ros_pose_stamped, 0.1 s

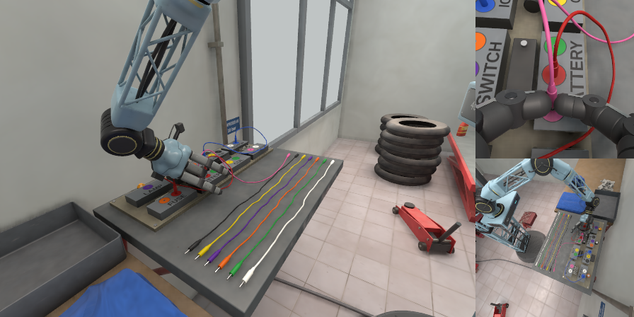R 804 -1 61, -15 -71 -69, -98 20 1, 1, tips 0 -15 159, 30 94 176, 0 9 160, -30 95 176. Base. Camera 416 526 378, 39 -84 -39, -91 -40 -5
pose: {position: {x: 0.8042, y: -0.0011, z: 0.0610}, orientation: {x: 0.583, y: -0.712, z: 0.245, w: 0.306}}
gripper: {position: 0.0014}
thumb: {thumb_x: 0.0000, thumb_y: -0.0155, thumb_z: 0.1593}
index: {index_x: 0.0303, index_y: 0.0942, index_z: 0.1761}
middle: {middle_x: 0.0000, middle_y: 0.0093, middle_z: 0.1600}
ring: {ring_x: -0.0303, ring_y: 0.0948, ring_z: 0.1759}
base: {forward: 0.0000, left: 0.0000, turn_left: 0.000}

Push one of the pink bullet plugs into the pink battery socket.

pose: {position: {x: 0.8059, y: 0.0062, z: 0.0606}, orientation: {x: 0.584, y: -0.714, z: 0.241, w: 0.300}}
gripper: {position: 0.0000}
thumb: {thumb_x: 0.0000, thumb_y: -0.0037, thumb_z: 0.1513}
index: {index_x: 0.0303, index_y: 0.0943, index_z: 0.1760}
middle: {middle_x: 0.0000, middle_y: -0.0097, middle_z: 0.1472}
ring: {ring_x: -0.0303, ring_y: 0.0952, ring_z: 0.1757}
base: {forward: 0.0001, left: 0.0000, turn_left: 0.000}
